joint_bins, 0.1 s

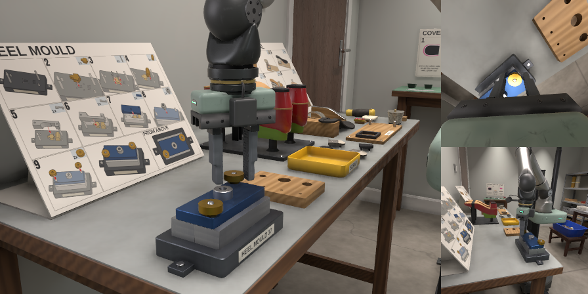R joints 74 42 45 105 -38 49 -64, 424 -330 878, 0 0 -100, -80 60 0, 38. Torso joints 498. Camera 919 -36 1060, -82 -52 -24, -54 84 -1

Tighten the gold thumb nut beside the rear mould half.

131 130 132 128 125 129 108 88 128
